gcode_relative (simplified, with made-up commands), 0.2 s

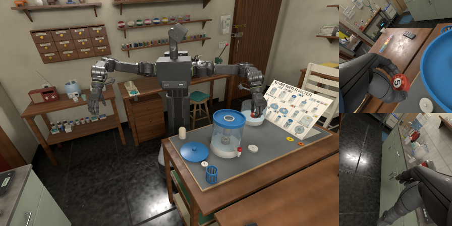R 611 -354 1133, 1 0 -100, 100 0 1, 81, tips 13 -10 103, 18 89 104, 3 90 105, -11 90 102, -24 88 86. L 507 494 1049, 0 0 -100, -98 -17 0, 35, tips 13 -14 104, 20 -61 105, 6 -62 105, -9 -36 47, -18 -35 43. Base. Camera 1363 163 1570, -84 -15 -52, -13 99 -7

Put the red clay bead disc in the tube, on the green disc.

T2 G91 G1 X-4.9 Y-45.5 Z7.4 A0.3 B-0.5 C-8.0 S20.7
